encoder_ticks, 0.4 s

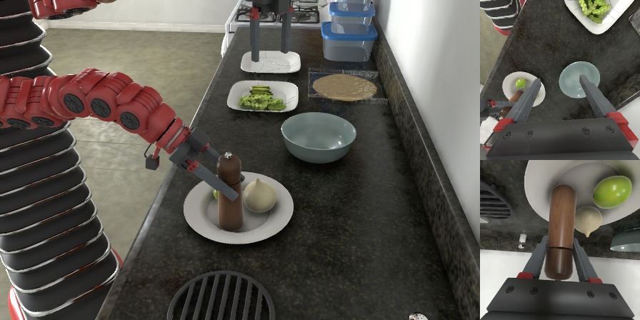R joints -7 14 -26 15 -33 -20 -8, 663 286 111, 59 49 -64, -64 77 0, 45. L joints -13 37 36 6 -24 -40 -70, 468 538 271, 0 0 -100, 0 100 0, 80. Torso joints 791. Camera 1194 -89 619, -67 49 -57, 60 80 -2
1970,2205,1748,2216,1671,1822,1961,45,1895,2472,2461,2116,1779,1598,1255,80,791

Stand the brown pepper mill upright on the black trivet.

1993,2223,1758,2219,1697,1805,1977,35,1893,2471,2461,2117,1779,1597,1255,80,791
